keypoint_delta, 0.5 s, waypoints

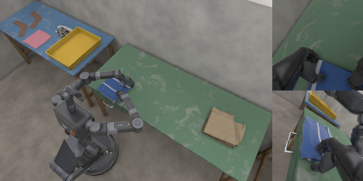R -260 1638 1000, -6 99 11, -48 -13 87, 53, tips 15 13 125, 21 81 125, 4 81 126, -12 81 122, -27 83 110. L -171 1640 1128, -7 99 -8, -98 -8 -16, 55, tips 15 -11 124, 21 -82 125, 4 -81 125, -13 -83 122, -28 -85 109. Base. Camera 2458, -5 83 55, 100 6 0

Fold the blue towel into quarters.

R500504499484498529505499491t500505500i500492500m500490500r500492500l500494500 L496503500510499501483499497t500492500i500508500m500506501r500509500l500509500 B500500500
